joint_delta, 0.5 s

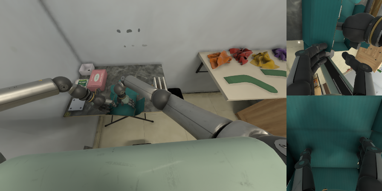R joints 53 -16 -60 35 -75 -52 -144, 511 122 18, 0 0 -100, -4 -100 0, 126, tips 0 -73 146, 23 73 147, 0 73 147, -23 72 147. L joints 80 64 -105 111 -47 9 -134, 443 201 137, -1 -51 -86, 2 -86 51, 43, tips 0 30 145, 23 -27 146, 0 -31 147, -23 -28 147. Torso joints 780. Camera 122 -2 753, 55 -4 -84, -8 -100 0

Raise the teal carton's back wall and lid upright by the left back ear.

R485511491512512507488499t500502500i500498501m500499500r500500501 L577484516482370483511491t500499499i500499501m500507499r500500500 T499
